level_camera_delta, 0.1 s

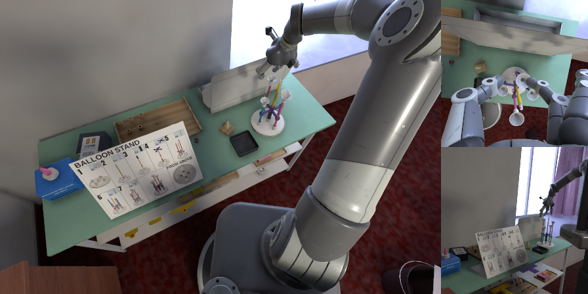R 202 626 708, -14 95 29, 86 -3 52, 46, tips 0 -35 176, 30 120 161, 0 35 178, -30 120 161. Camera 937, 0 87 49, 100 0 0

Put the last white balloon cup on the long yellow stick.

R452500483499499499509t500494500i500504497m500503500r500505496
